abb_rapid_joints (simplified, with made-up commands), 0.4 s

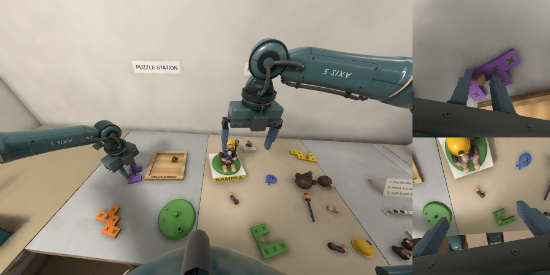R joints 109 39 -89 110 -72 96 -107, 397 -128 238, 0 0 -100, 0 -100 0, 110. L joints 94 51 -112 92 -88 70 -81, 490 293 24, 0 -1 -100, 87 -50 1, 30. Torso joints 328. Base. Camera 116 -4 489, 79 -4 -62, -5 -100 0
T_ROB_R: MoveAbsJ [109.0,38.5,-89.3,110.3,-71.6,96.4,-107.1], v10, fine, tool0;
T_ROB_R: g_MoveTo 110.0;
T_ROB_L: MoveAbsJ [93.9,51.5,-112.1,91.8,-87.6,70.4,-80.6], v10, fine, tool0;
T_ROB_L: g_MoveTo 30.0;
Set_torso [328.0];
Set_base [0.0,0.0,0.0];

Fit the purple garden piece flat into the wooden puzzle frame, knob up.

T_ROB_L: MoveAbsJ [93.8,51.6,-112.2,91.9,-87.8,70.2,-81.1], v10, fine, tool0;
T_ROB_L: g_MoveTo 0.0;
Set_base [-0.2,0.2,0.0];
